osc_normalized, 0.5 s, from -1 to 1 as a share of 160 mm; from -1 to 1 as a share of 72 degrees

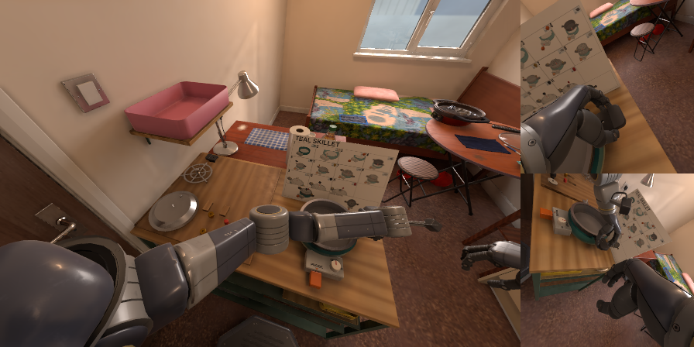R 415 -477 180, 0 0 -100, 65 76 0, 34, tips 15 22 124, 24 71 125, 6 71 125, -10 40 66, -21 39 60. L 529 -277 95, -3 -23 -97, -100 -2 4, 42, tips 15 -16 124, 24 -73 125, 6 -73 125, -10 -43 56, -22 -41 51. Base. Camera 112 21 676, 69 21 -69, 30 -96 0

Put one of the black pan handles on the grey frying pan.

[0.000, 0.000, 0.000, 0.000, 0.000, 0.000, 0.30, 0.000, 0.000, 0.000, 0.000, 0.000, 0.000, 0.000, 0.000, 0.000, 0.000, 0.000, 0.000, 0.000, 0.000, 0.000, 0.000, 0.000, -0.076, 0.001, 0.001, 0.000, 0.43, -0.008, 0.006, 0.000, 0.000, 0.000, 0.000, 0.000, 0.000, 0.000, 0.000, 0.000, 0.000, 0.000, 0.000, 0.000, 0.000, 0.000, 0.000]
